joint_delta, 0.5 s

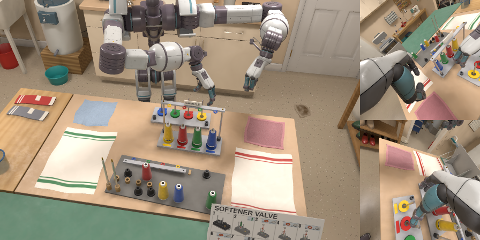R joints 109 4 -102 123 60 -77 89, 395 240 195, -8 -12 -99, 82 56 -14, 102, tips 21 -3 153, 33 119 155, 9 120 154. L joints 99 92 -78 116 105 -63 -17, 524 454 335, 0 0 -100, -77 64 0, 15, tips 24 -33 134, 26 -82 136, 8 -55 93. Torso joints 549. Base. Camera 1786 -71 1372, -71 9 -69, 12 99 1

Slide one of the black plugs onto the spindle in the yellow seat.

R572550589496614478446471t500512500i501482500m500478500 L499499499499499501500500t500500500i500500500m500500500 B500500500
